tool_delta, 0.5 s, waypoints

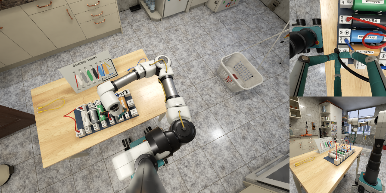R -170 910 211, 1 100 0, 11 0 99, 1, tips 0 -5 200, 9 5 201, -5 3 200. Base. Camera 1122, 0 93 36, 100 0 0

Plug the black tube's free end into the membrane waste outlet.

R546499553501500519521t500519492i475486488m522487489 B500500500
